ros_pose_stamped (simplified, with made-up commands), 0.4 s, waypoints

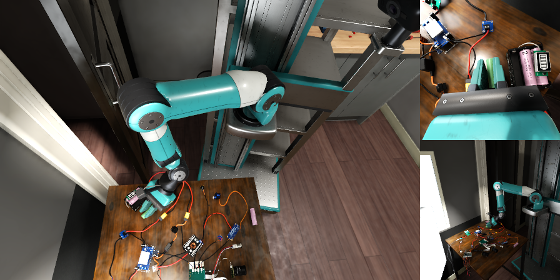R 559 -407 698, 64 -46 -61, -55 -83 5, 15. Camera 710 -221 1462, -53 -1 -85, -14 99 7
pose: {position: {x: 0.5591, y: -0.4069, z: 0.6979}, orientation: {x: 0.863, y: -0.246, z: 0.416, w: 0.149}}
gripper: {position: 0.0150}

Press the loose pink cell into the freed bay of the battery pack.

pose: {position: {x: 0.5591, y: -0.4069, z: 0.6977}, orientation: {x: 0.863, y: -0.246, z: 0.416, w: 0.150}}
gripper: {position: 0.0300}
